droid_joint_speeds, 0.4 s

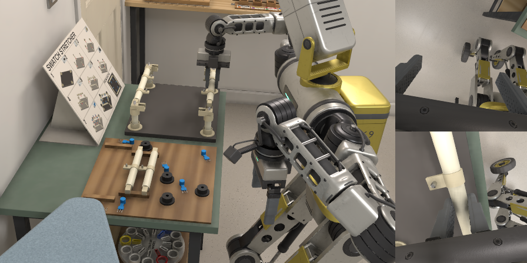R joints 82 114 -80 124 -83 89 112, 239 -458 114, 1 5 -100, -98 19 0, 20. L joints 103 85 -68 139 119 -111 60, 239 295 223, 0 0 -100, 0 -100 0, 110. Torso joints 348. Base. Camera 508 1121 920, -12 -84 -53, -99 11 5

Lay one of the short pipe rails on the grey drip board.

[-0.04, -0.01, -0.03, 0.05, -0.09, -0.04, 0.06, 1.00, 0.00, 0.00, 0.00, 0.00, 0.00, 0.00, 0.00, 0.00, 0.000, 0.000, 0.000, 0.000]
